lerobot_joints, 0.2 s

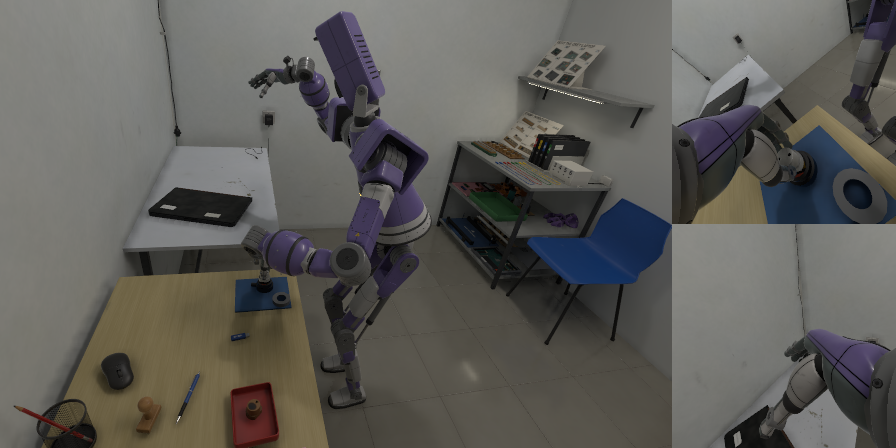R joints 21 73 53 133 51 -101 91, 391 -460 555, 74 8 -67, 31 -92 23, 96, tips 15 -12 123, 21 106 124, 4 106 125, -13 107 122. L joints 49 45 -48 100 83 -69 -62, 387 126 73, -1 0 -100, 11 99 0, 24, tips 15 -26 124, 24 -64 126, 6 -66 125, -10 -42 56. Torso joints 473. Base. Camera 432 1118 847, -23 -84 -50, -97 21 10
{"right_j1.pos": 20.5, "right_j2.pos": 72.9, "right_j3.pos": 53.2, "right_j4.pos": 133.0, "right_j5.pos": 50.7, "right_j6.pos": -101.4, "right_j7.pos": 90.9, "right_grip.pos": 100, "right_thumb_x.pos": 14.9, "right_thumb_y.pos": -12.0, "right_thumb_z.pos": 123.1, "right_index_x.pos": 21.1, "right_index_y.pos": 105.6, "right_index_z.pos": 124.2, "right_middle_x.pos": 3.9, "right_middle_y.pos": 106.3, "right_middle_z.pos": 125.3, "right_ring_x.pos": -12.5, "right_ring_y.pos": 106.7, "right_ring_z.pos": 121.6, "left_j1.pos": 49.5, "left_j2.pos": 44.8, "left_j3.pos": -48.2, "left_j4.pos": 100.2, "left_j5.pos": 82.7, "left_j6.pos": -69.2, "left_j7.pos": -62.4, "left_grip.pos": 25, "left_thumb_x.pos": 14.8, "left_thumb_y.pos": -26.4, "left_thumb_z.pos": 123.9, "left_index_x.pos": 24.3, "left_index_y.pos": -64.3, "left_index_z.pos": 125.6, "left_middle_x.pos": 6.2, "left_middle_y.pos": -65.6, "left_middle_z.pos": 125.3, "left_ring_x.pos": -10.0, "left_ring_y.pos": -42.3, "left_ring_z.pos": 56.2, "t1.pos": 472.8, "forward.pos": 0.0, "left.pos": 0.0, "turn_left.pos": 0.0}

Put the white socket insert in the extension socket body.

{"right_j1.pos": 20.5, "right_j2.pos": 72.9, "right_j3.pos": 53.2, "right_j4.pos": 133.0, "right_j5.pos": 50.7, "right_j6.pos": -101.4, "right_j7.pos": 90.8, "right_grip.pos": 100, "right_thumb_x.pos": 14.9, "right_thumb_y.pos": -12.0, "right_thumb_z.pos": 123.1, "right_index_x.pos": 21.1, "right_index_y.pos": 105.6, "right_index_z.pos": 124.3, "right_middle_x.pos": 3.9, "right_middle_y.pos": 106.3, "right_middle_z.pos": 125.3, "right_ring_x.pos": -12.6, "right_ring_y.pos": 106.7, "right_ring_z.pos": 121.6, "left_j1.pos": 49.2, "left_j2.pos": 44.6, "left_j3.pos": -48.3, "left_j4.pos": 99.7, "left_j5.pos": 82.5, "left_j6.pos": -68.9, "left_j7.pos": -62.8, "left_grip.pos": 9, "left_thumb_x.pos": 15.8, "left_thumb_y.pos": -40.6, "left_thumb_z.pos": 120.2, "left_index_x.pos": 23.0, "left_index_y.pos": -56.6, "left_index_z.pos": 123.5, "left_middle_x.pos": 6.0, "left_middle_y.pos": -58.6, "left_middle_z.pos": 123.0, "left_ring_x.pos": -10.0, "left_ring_y.pos": -42.4, "left_ring_z.pos": 56.1, "t1.pos": 472.8, "forward.pos": 0.0, "left.pos": 0.1, "turn_left.pos": 0.0}
